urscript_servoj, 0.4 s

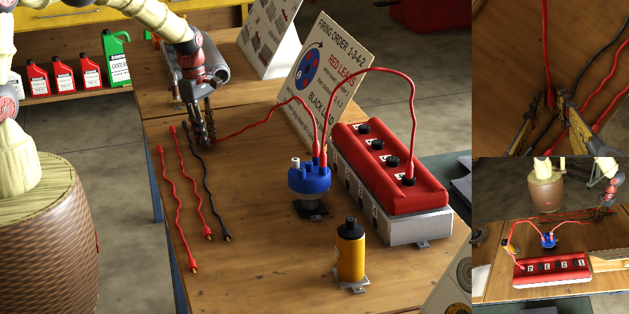R joints -39 16 72 42 -11 50 -80, 544 365 33, 8 -12 -99, -81 -59 1, 27. Torso joints 261. Camera 213 -1482 951, 19 86 -47, 97 -25 -6
servoj([-0.6816, 0.2856, 1.2635, 0.7344, -0.1938, 0.8760, -1.3963])
rq_move(203)
set_torso([0.261])

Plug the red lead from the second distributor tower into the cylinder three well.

servoj([-0.6811, 0.2927, 1.2507, 0.7476, -0.1957, 0.8691, -1.3949])
rq_move(255)
